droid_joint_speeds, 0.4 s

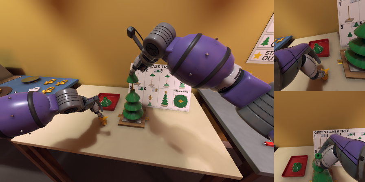R joints 122 14 -66 85 -130 75 -85, 657 94 301, 16 59 -79, 96 -26 0, 8, tips 15 33 123, 15 67 125, 6 45 63, -10 43 55. L joints 104 66 -78 113 43 -60 87, 587 258 89, 17 -26 -95, -91 -41 -5, 16, tips 15 -25 125, 16 -68 126, 6 -44 74, -10 -40 66. Torso joints 291. Base. Head 8 32. Camera 210 12 475, 84 12 -52, 14 -99 0

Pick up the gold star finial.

[-0.02, 0.01, -0.01, 0.02, -0.02, -0.01, 0.01, 1.00, 0.000, 0.000, 0.000, 0.000, 0.000, 0.000, 0.000, 0.000, 0.000, 0.000, 0.000, 0.000, 0.00, 0.00, 0.00, 0.00, 0.00, 0.00, 0.00, 0.84, 0.000, 0.000, 0.000, 0.000, 0.000, 0.000, 0.000, 0.000, 0.000, 0.000, 0.000, 0.000, 0.000, 0.000, 0.000, 0.000, 0.00, 0.00]
